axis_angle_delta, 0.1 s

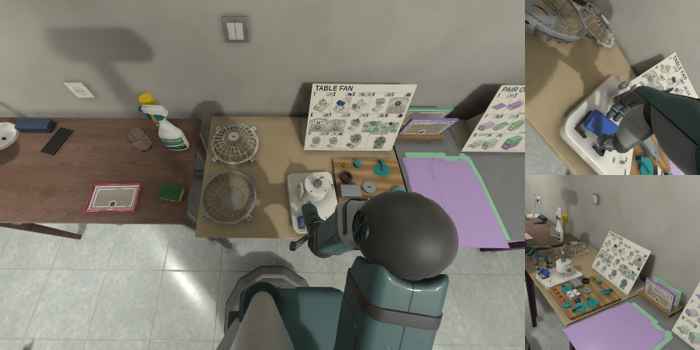R 117 426 73, 19 3 -98, -10 99 1, 36, tips 15 22 124, 21 71 125, 4 75 125. Base. Head 90 65. Camera -60 234 884, 0 42 -91, 100 0 0

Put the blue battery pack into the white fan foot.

position: 0.1 0.3 0.0; rotation: 0.05 -0.64 0.77 4.0; gripper: 2.6; thumb: 0.0 0.7 -0.1; index: 0.0 -0.5 -0.1; middle: 0.0 -0.4 -0.1
base: 0.0 0.0 0.0
